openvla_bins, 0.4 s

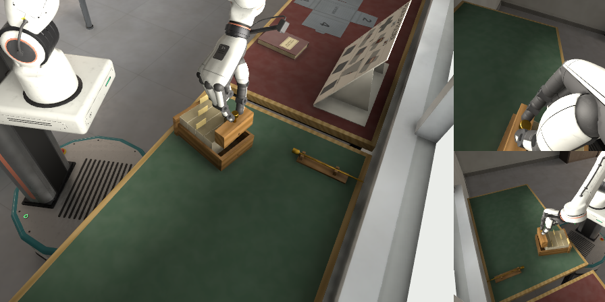R 20 -105 877, 19 72 66, -70 57 -42, 4, tips 22 48 176, 23 82 178, 9 64 89, -15 61 79, -31 59 72. Base. Camera 1567, 7 -61 -79

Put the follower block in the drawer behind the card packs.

126 136 139 129 127 134 0 128 128 128 128 128 128 128 128 128 128 128 128 128 128 128 128 128 128
